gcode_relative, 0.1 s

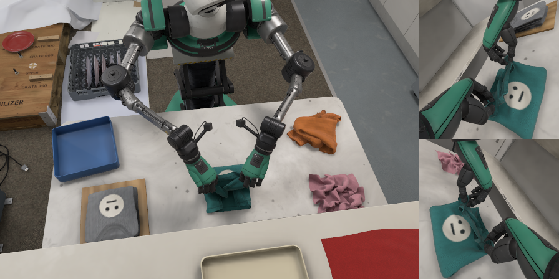R 708 -103 83, 0 0 -100, 83 56 0, 1, tips 15 43 122, 18 58 126, 3 59 125, -13 52 122, -27 53 109. L 711 38 80, 0 0 -100, -77 64 1, 0, tips 17 -42 122, 23 -57 125, 4 -57 125, -13 -53 122, -28 -54 109. Base. Camera 1155 -194 1093, -52 11 -85, 18 98 2

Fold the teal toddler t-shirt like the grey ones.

T1 G91 G1 X2.9 Y-0.4 Z-3.7 A0.0 B0.0 C0.0 S0.0
T2 G91 G1 X3.1 Y-0.5 Z-3.5 A0.0 B0.0 C0.0 S0.0
